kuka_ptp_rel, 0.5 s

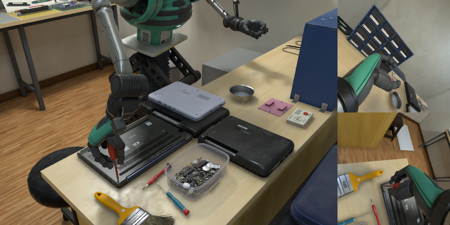R joints -28 118 -18 71 -59 69 -55, 318 -671 88, 14 20 -97, -84 -49 -22, 9, tips 16 33 124, 24 58 125, 6 56 124, -10 44 56, -22 42 51. L joints -66 59 31 137 41 22 94, 363 212 207, 37 -93 -2, -93 -36 -3, 42, tips 15 -18 124, 23 -75 126, 6 -75 125, -10 -40 66, -21 -39 60. Torso joints 229. Base. Camera 764 -1092 584, -47 72 -51, 84 54 -2

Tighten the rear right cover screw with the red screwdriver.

R: PTP_REL {A1 -5.58, A2 -0.85, A3 4.63, A4 -6.05, A5 6.60, A6 5.64, A7 10.36}
R: GRIP(0.6)
L: GRIP(42.0)
